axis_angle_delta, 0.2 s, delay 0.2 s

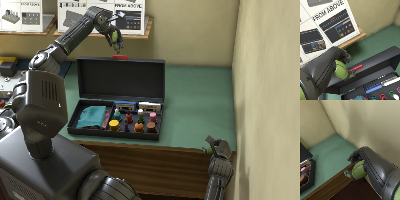R 567 -243 906, 30 76 -57, 93 -36 1, 32, tips 15 23 124, 21 71 125, 4 71 125, -13 71 121, -28 73 109. L 716 296 1105, 2 -26 -97, -89 -44 10, 34, tips 15 -22 124, 21 -71 125, 4 -72 125, -12 -71 122, -28 -74 109. Base. Camera -350 -648 1953, 62 46 -63, 57 -82 -4

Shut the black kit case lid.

right position: 0.0 0.0 0.0; rotation: -0.99 -0.11 -0.03 0.1; thumb: 0.0 0.0 0.0; index: 0.0 -0.1 0.0; middle: 0.0 0.0 0.0; ring: 0.0 -0.1 0.0; little: 0.0 -0.1 0.0
left position: 0.0 -0.3 -0.9; rotation: -0.45 0.58 0.68 0.8; gripper: 3.0; thumb: 0.0 -0.1 0.0; index: 0.0 0.2 0.0; middle: 0.0 0.2 0.0; ring: 0.0 0.3 0.0; little: 0.0 0.3 0.0
base: 0.0 0.0 0.0
